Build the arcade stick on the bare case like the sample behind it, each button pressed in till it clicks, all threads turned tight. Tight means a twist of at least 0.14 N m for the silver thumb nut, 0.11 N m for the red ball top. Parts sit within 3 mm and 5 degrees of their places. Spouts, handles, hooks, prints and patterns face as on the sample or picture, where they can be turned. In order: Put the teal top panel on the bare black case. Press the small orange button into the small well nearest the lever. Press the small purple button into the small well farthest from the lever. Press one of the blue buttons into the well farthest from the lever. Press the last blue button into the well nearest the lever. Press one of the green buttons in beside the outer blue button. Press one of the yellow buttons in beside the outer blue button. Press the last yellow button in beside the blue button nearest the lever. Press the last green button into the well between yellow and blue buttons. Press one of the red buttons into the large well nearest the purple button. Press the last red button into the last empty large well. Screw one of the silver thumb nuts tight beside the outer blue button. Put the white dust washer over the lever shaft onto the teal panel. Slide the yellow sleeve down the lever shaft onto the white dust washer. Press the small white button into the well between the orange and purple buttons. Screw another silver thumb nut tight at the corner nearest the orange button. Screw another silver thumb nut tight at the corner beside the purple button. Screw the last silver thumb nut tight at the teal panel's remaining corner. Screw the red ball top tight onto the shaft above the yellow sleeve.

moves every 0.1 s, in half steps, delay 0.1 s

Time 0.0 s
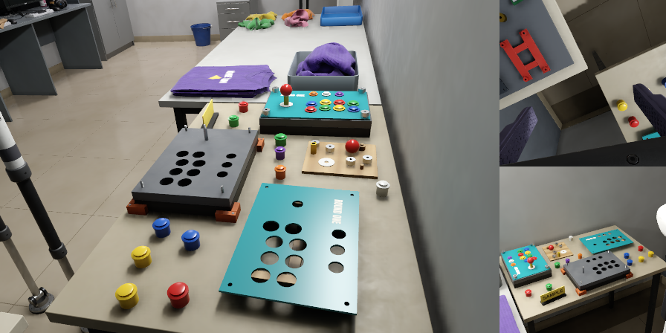C532 R394550347501600500541500591110e306513349

hold
B503503501
B511510504
B522519508
B531528512
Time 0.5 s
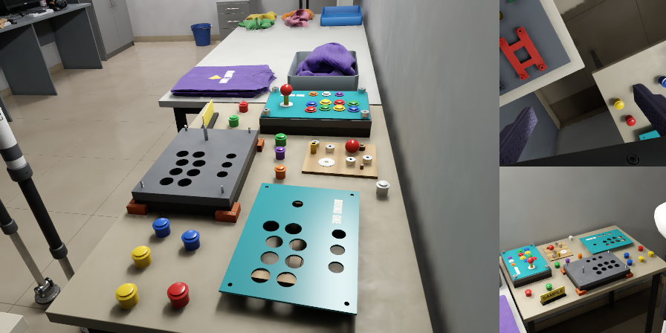C532 R398550349501600500540499592110e309514350

B537533515
B539535515
B537533514
B531528512
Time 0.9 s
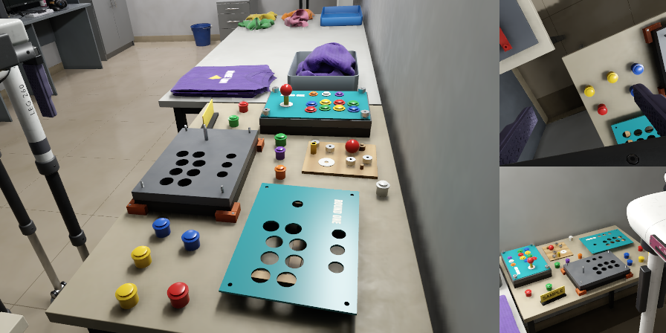C532 R424550361500600500536500593110e332514358

B522520509
B512511505
hold
hold
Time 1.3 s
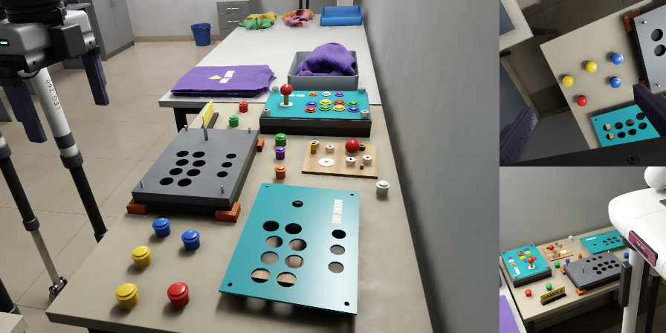C532 R437551368500600500534500594110e349513364

hold
hold
hold
hold
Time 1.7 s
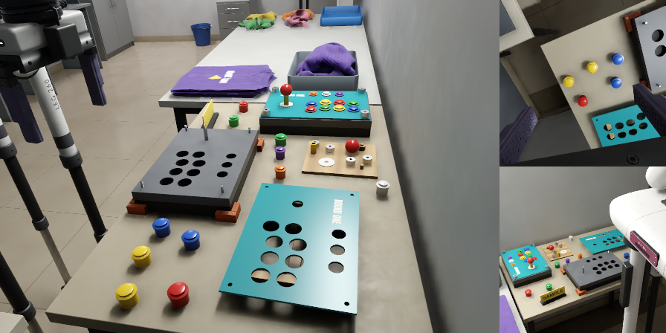C532 R436550367500600500534500594110e348513363

hold
R518512502500508500500
R539524504500516500500
R558532507500526500500
R566538507500532500460
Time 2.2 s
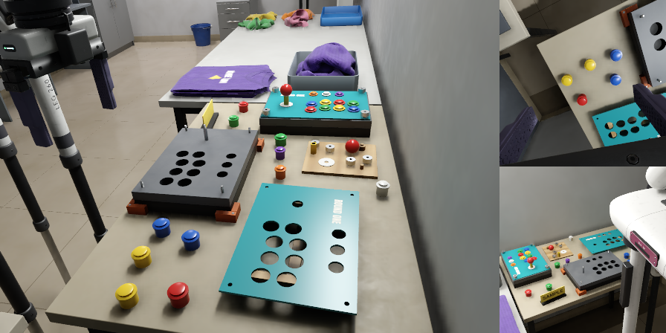C532 R440553368501600500539500592110e352514363

R572542507500534500460
R572542507500534500460
R570540509499536499500
R570540509499536499465
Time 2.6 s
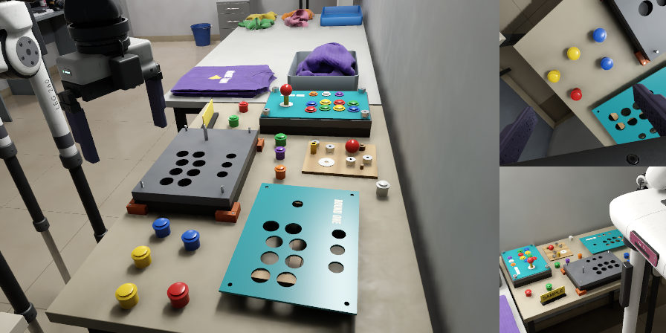C532 R455562369500600501561500579103e366514361

R570542509499534499500
R572542507499534499500
R572542507500536500500
R570540509500536500500
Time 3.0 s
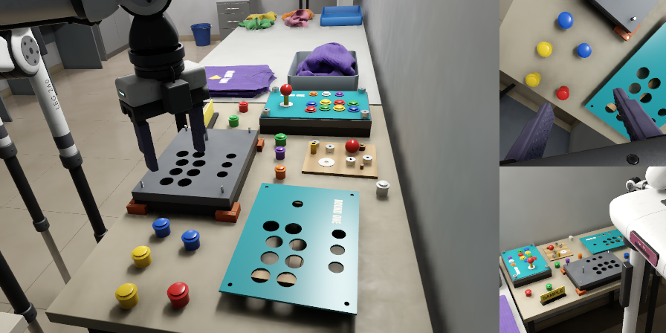C532 R471571371500600500580500560068e381516361

R570540509499534499500
R570540509499534499500
R570542509499534499500
R570542509499534499500
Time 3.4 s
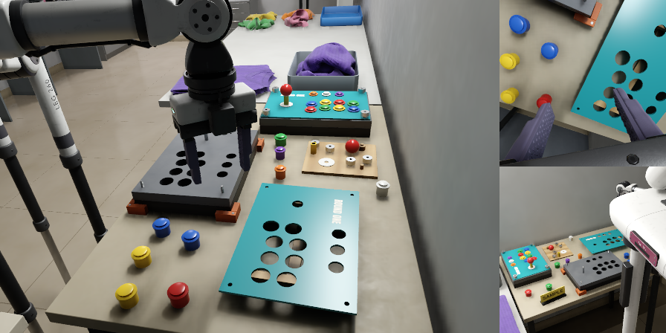C532 R486579373500600500593500537068e396520363

R569542507500536500500
R569542507500536500500
R570542509499534499500
R570542509499534499500
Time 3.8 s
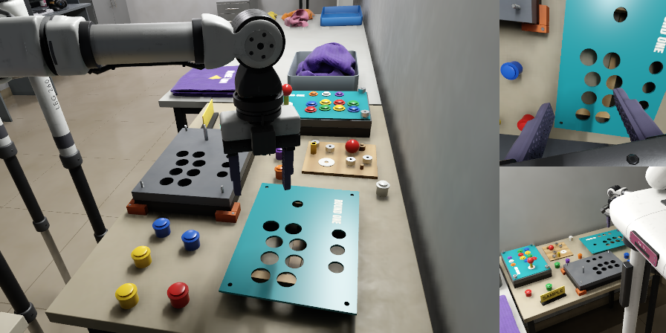C532 R501589374499600500599501511068e412526369

R566542507499534499500
R561542507499532499500
R551538505499528499500
R538534503499520499500
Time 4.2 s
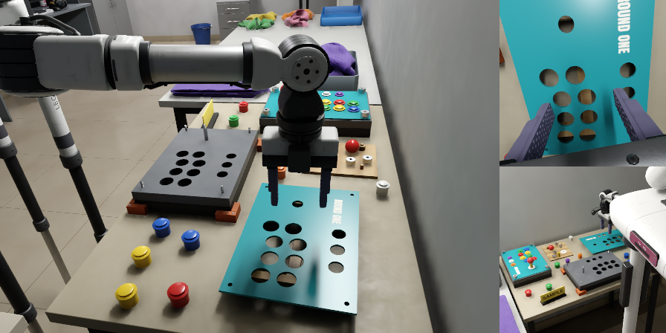C532 R516598376500600500599500485068e426532377

R524526502499512499500
R513516502500504500500
R503508500
hold
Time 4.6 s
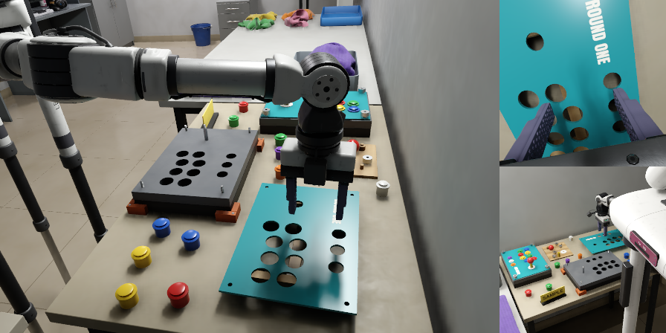C532 R522604377500600500597500475068e432537382

R500500500
hold
R500502500
R503518500500498497500
R504536502
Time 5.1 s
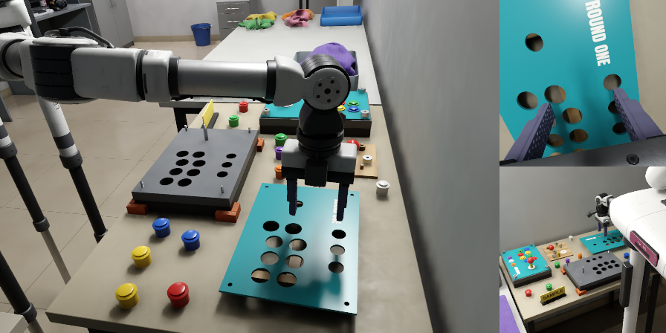C532 R522604377500600500597500475068e432537382

R503542500
R501536501
R500526500499500499500
R500516500
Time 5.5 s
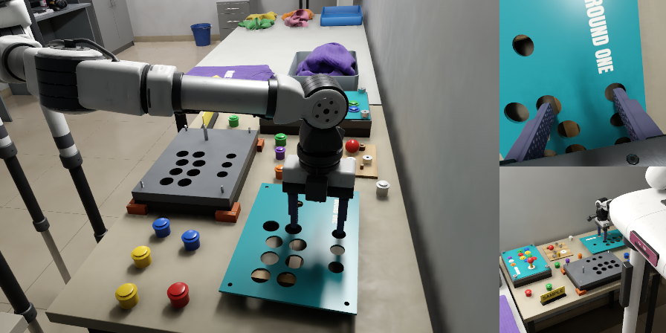C532 R523612377501600500597499476068e433541382

R499508499
hold
hold
R501500501500500500460
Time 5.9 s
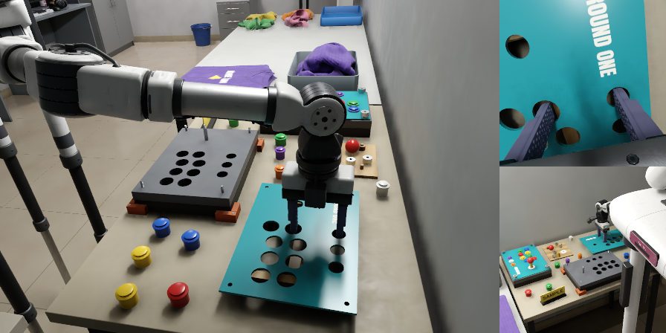C532 R523614377502600500597498476068e433542382

R501500501500500500460
R500500500500500500460
hold
R500500500500500500460
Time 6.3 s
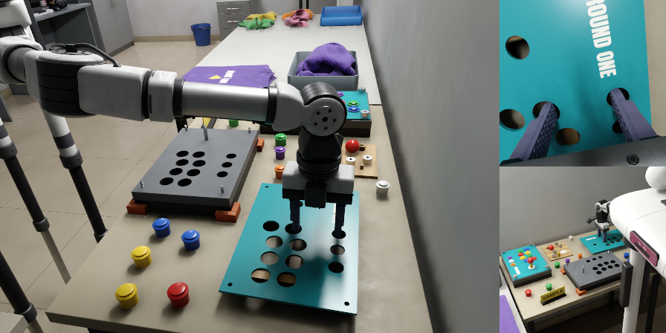C532 R523614377501600500597498476054e433542382

R500500500500500500490
R500500500500500500490
R500500500500500500490
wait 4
R499478501
R494456508500498500500
R482438522
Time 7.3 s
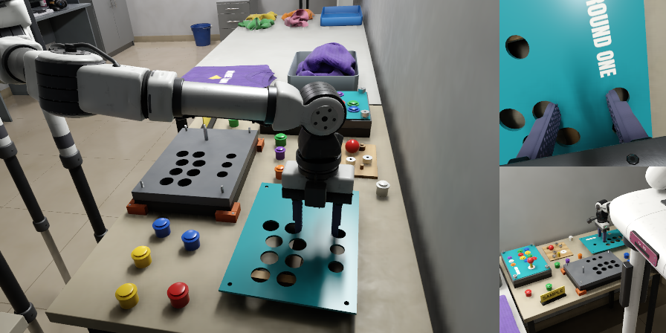C532 R523613377502600500597498476052e432541382

R470436536
R461444549e468450477
R454458562501498501500
R449472566
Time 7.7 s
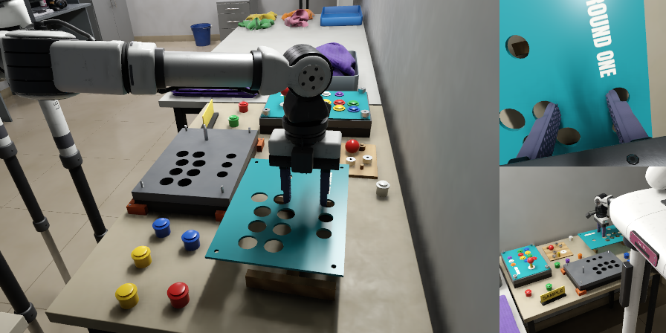C532 R517601384502600499597498477052e426532377

R446480569
R445484570
R446486569500498500500
R446486569
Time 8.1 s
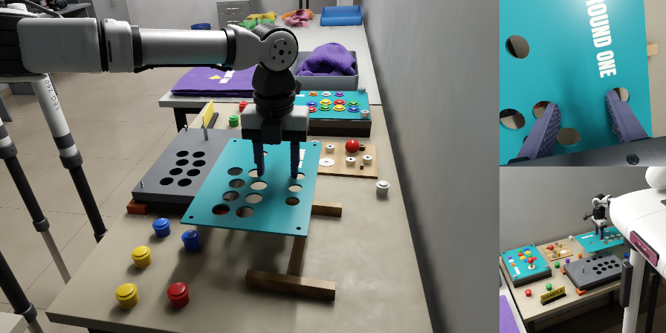C532 R505596399502600500597498478052e419525373

R446486571
R446486571500498503500
R446486569
R446486569
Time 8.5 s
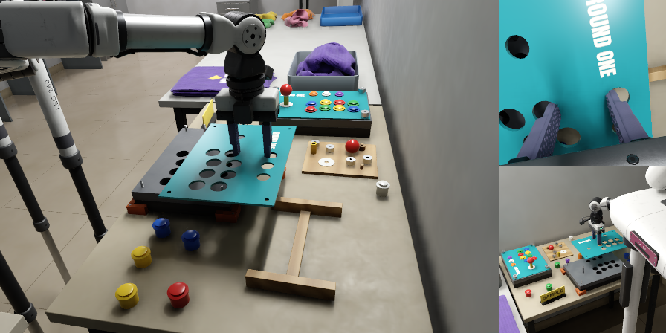C532 R493593414501600499598498479052e414520372

R445488570
R446492571501498501500
R448498570
R452510563
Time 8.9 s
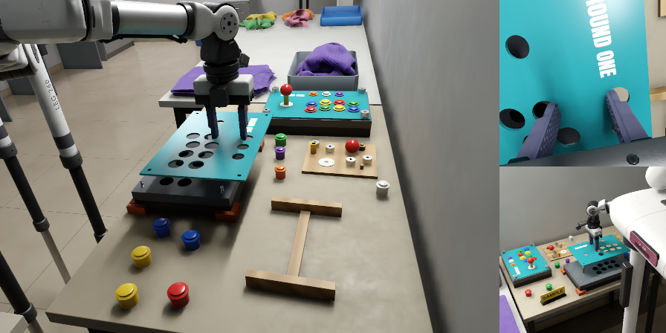C532 R481591429501600499598499480052e413515372

R460524551500498500500
R476536530
R491542511
R497534503
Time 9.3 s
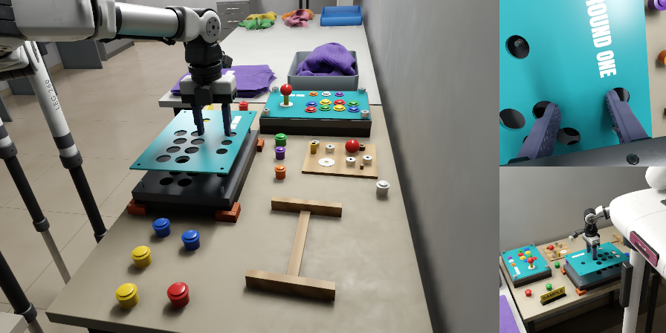C532 R473596440501600499598499481052e415515374

R500522500
R500508500
hold
hold
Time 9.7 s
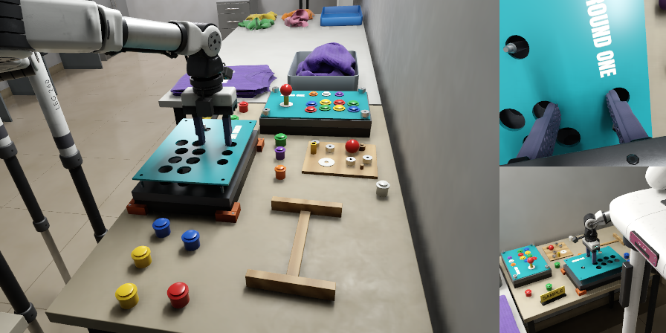C532 R472602441501600500598499481052e417518374

hold
R496502501
R493506501
R496510501
R499510501
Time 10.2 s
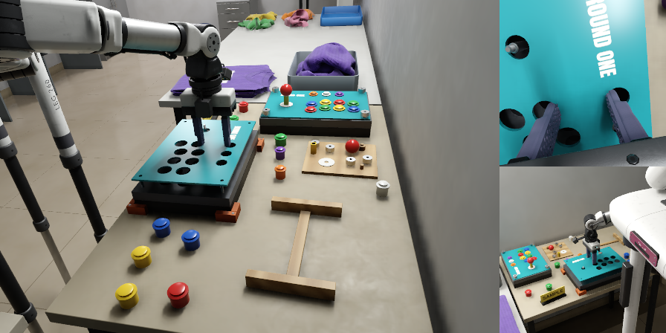C532 R471602441501600499598499481052e417518374

R500508500
R500506500
R500508500
R500510500
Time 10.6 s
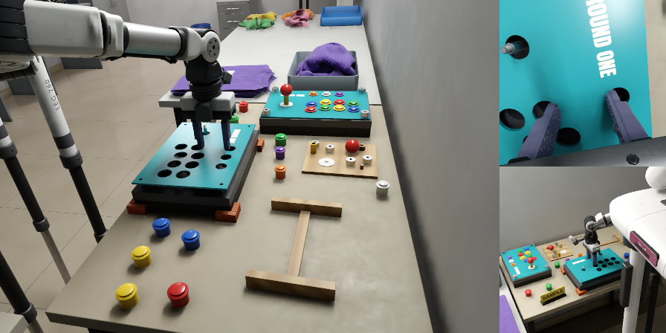C532 R471605441501600499598499481052e417519374

R500510500
R500510500
R500510500
R500510500
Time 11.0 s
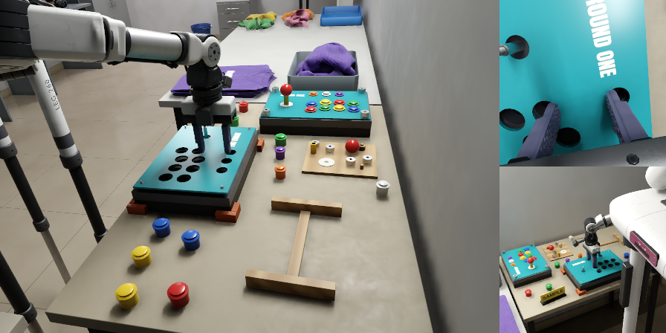C532 R471607441501600500598499481052e418521374

hold
R500502500499500501500
hold
hold
R500498500500500500500
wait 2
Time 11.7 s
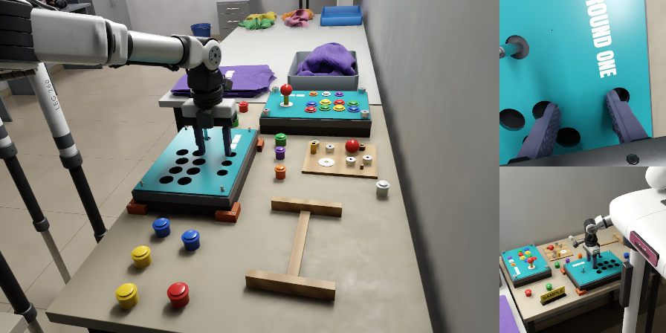C532 R471608441500600500598500481052e418522374

hold
R500500500500500500514
hold
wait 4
R501492499
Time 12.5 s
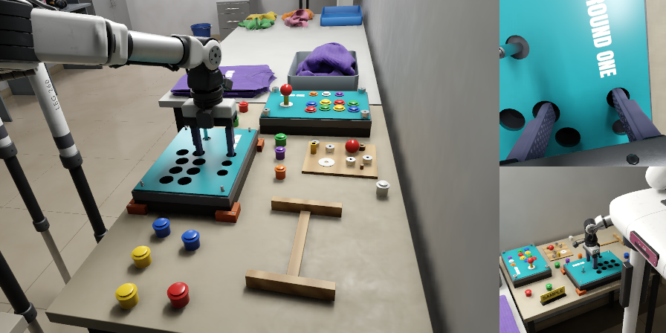C532 R471608441500600500598500481066e418522374

R504472499
R520458495
R551460488
R581474482501500501460
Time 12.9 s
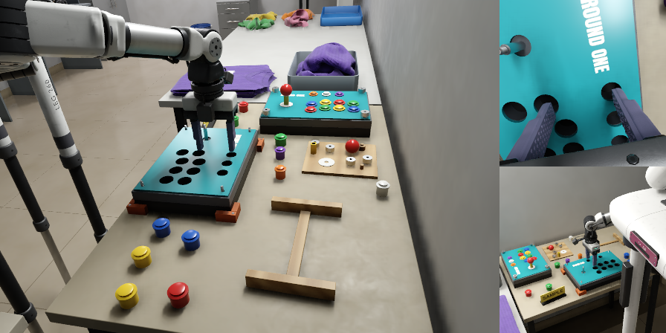C532 R473603440501600500598499481066e418519374

R598492480501500501460
R600506479500500500460
R591512478
R579516482499500499472
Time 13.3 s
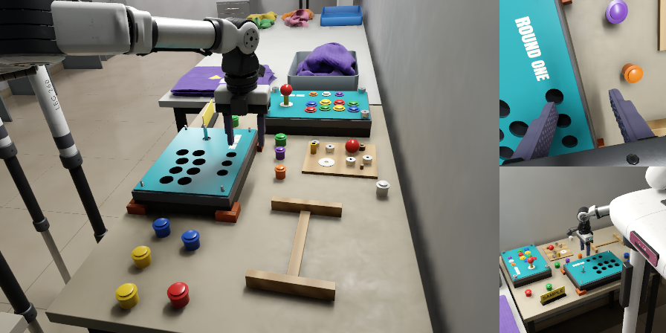C532 R493600436500600500598500481051e426522379

R561518487
R546518491
R527518494
R513514496
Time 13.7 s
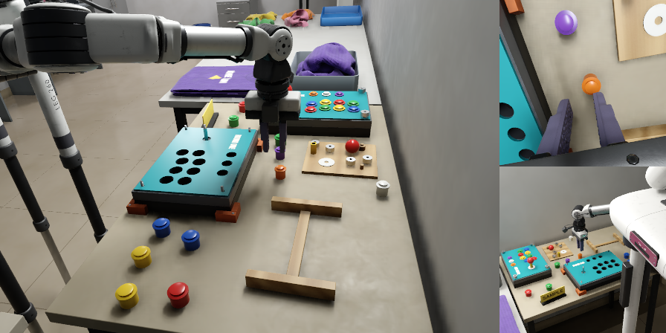C532 R507604433500600500598500481023e433527385

R506506497500500500500
hold
hold
hold
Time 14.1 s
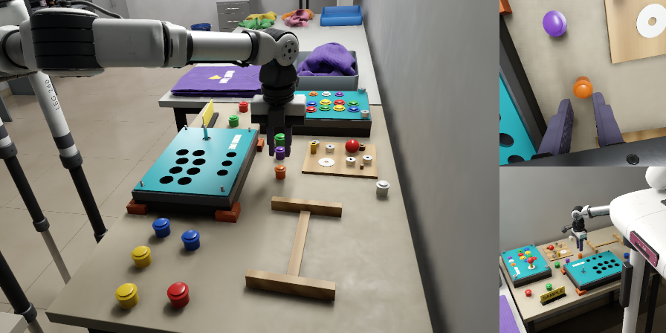C532 R509606432500600500598500481023e434529385

hold
R500516500
R501532501
R501536501
R500530500
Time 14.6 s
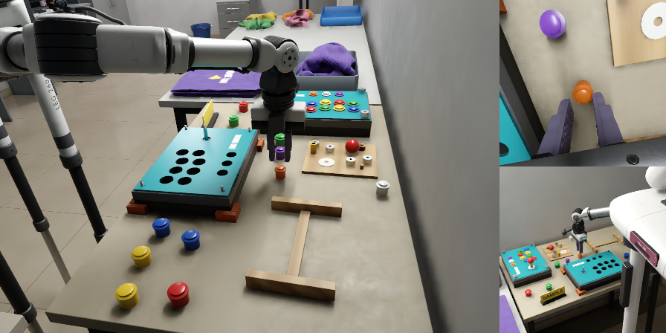C532 R509610433500600500598500481023e435531386

R499522499
R500514500
R500508500
hold
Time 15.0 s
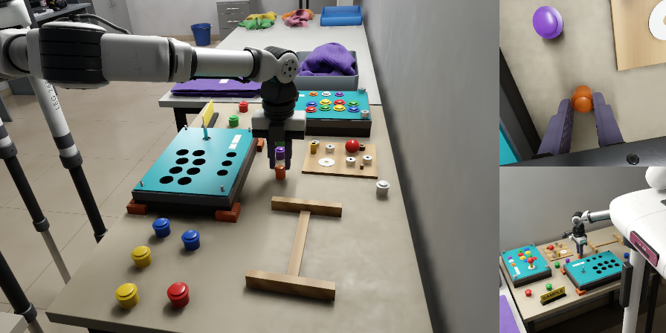C532 R509614432500600500598500481023e435533386

hold
R500498500500500500476
hold
hold
hold
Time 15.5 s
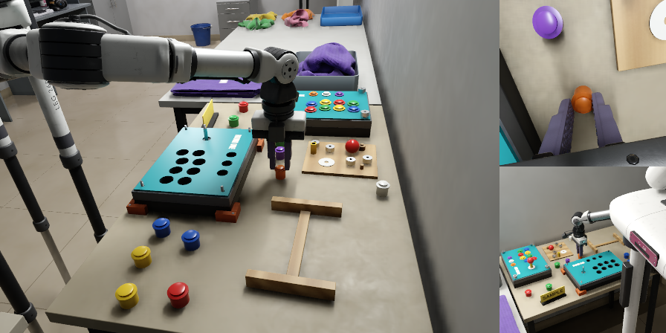C532 R509614432500600500598500481018e435533386

hold
hold
R499478501
R493454501
R477434505
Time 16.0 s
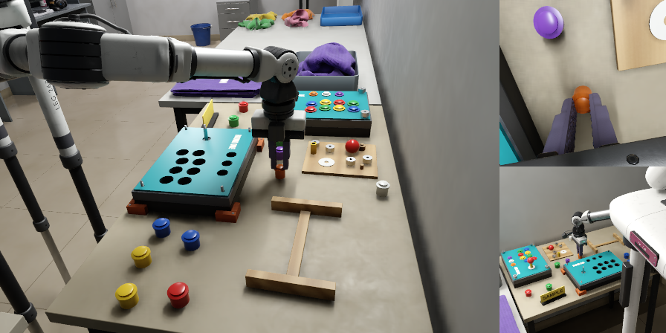C532 R509613433500600500598500481016e435532386

R457428510
R436436516
R420450519
R417468519
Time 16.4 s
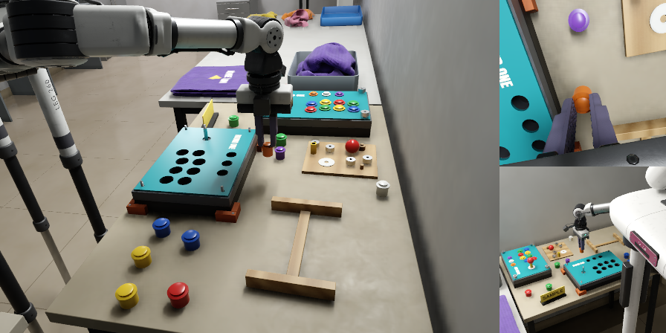C532 R500598435500600500598499481016e429523382

R423484517
R440502515
R456514511
R476520506
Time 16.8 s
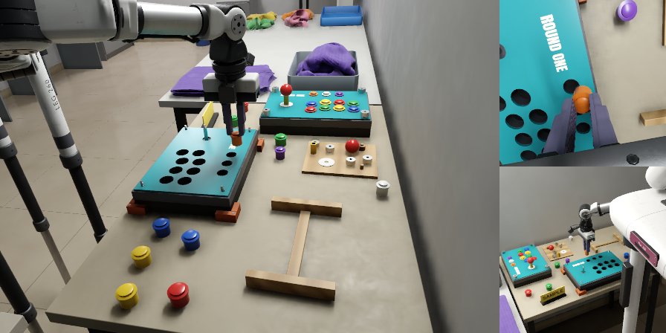C532 R484594438500600500598500481016e420517377

R490518501500500500500
R497510500
hold
R501500501
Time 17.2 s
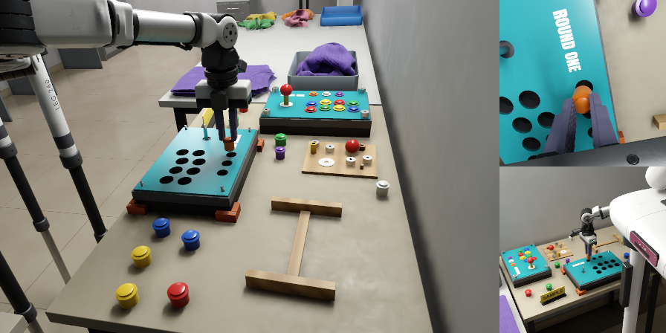C532 R480598439500600500598500481016e420518376

hold
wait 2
R500508500
R503516500
R503516500
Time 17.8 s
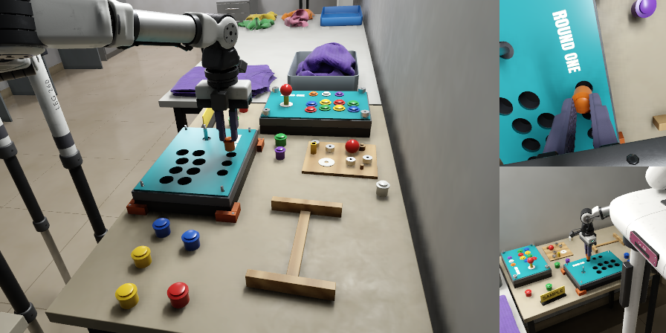C532 R481598439500600500598500481016e420518376

R501514499
R499514499
R500516500
R500520500
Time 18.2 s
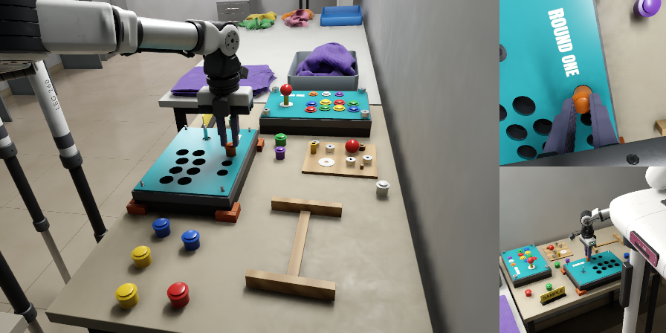C532 R481602439500600500598500481016e421520376

R500524500
R500524500
R500520500
R500522500
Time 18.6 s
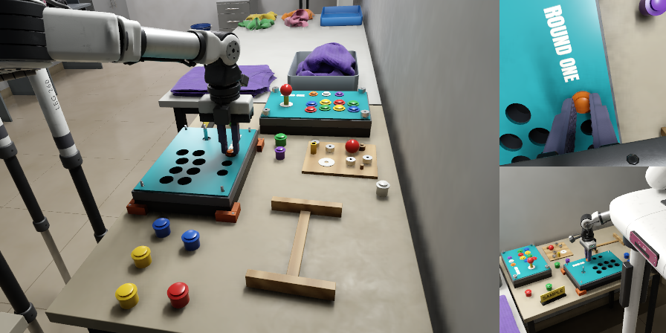C532 R481606439500600500598500481017e422522376

R500528500
R500530500
hold
hold
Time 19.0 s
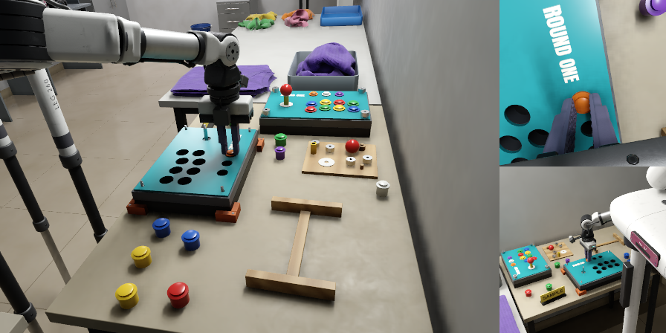C532 R481606439501600500598499481017e422523376

R500516500
R500506500501500501510
R500502500500500500505
R500502500500500500500
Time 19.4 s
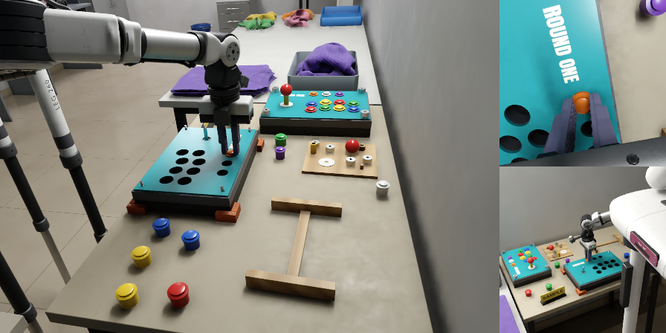C532 R481606439500600500598500480016e422523376

hold
hold
hold
hold
hold
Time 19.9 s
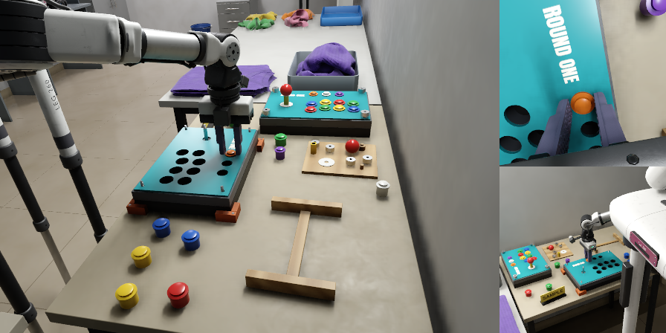C532 R481607439500600500598500481027e422523376

hold
hold
R500498500
R503482500
R508462503
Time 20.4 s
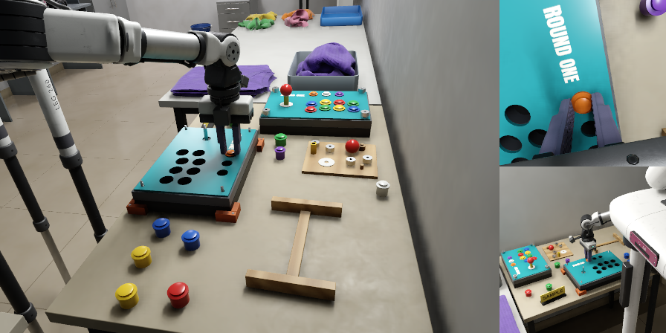C532 R481606439500600500598500481021e422523376

R532458517
R557466532500500500503
R575488543
R582506544
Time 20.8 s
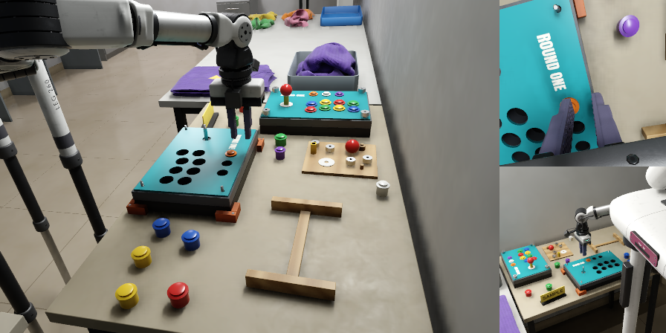C532 R490598444500600500598500480021e426520380

R576518541
R565520535
R550522528
R539520521
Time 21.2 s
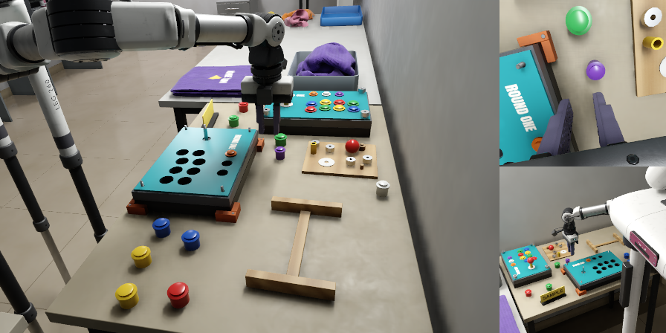C532 R505602452500600500598500480024e439525392

R525520512
R513516505
R504508502
hold
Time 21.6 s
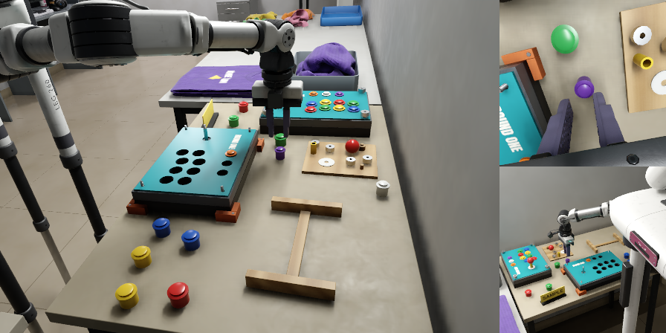C532 R510605454500600500598500480024e443528397

hold
R501518499
R501534499
R501536499
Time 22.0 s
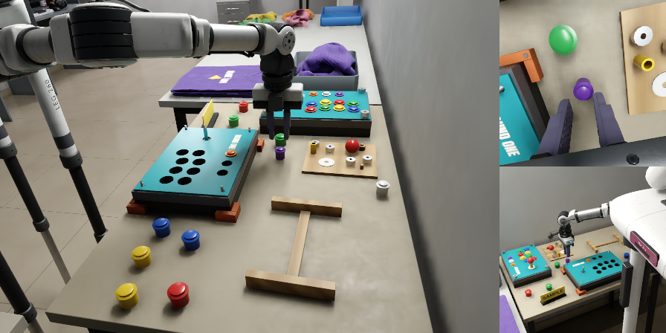C532 R510608454500600500598500480024e443529397

R501530499
R500522500
R499516501
hold
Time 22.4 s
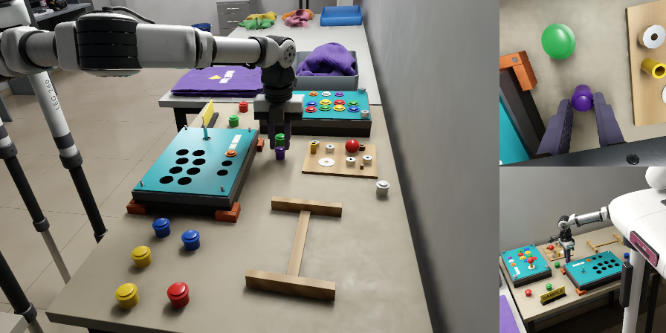C532 R510614454500600500598500480024e444533397

R500502500
R500500500500500500475
R500500500
hold
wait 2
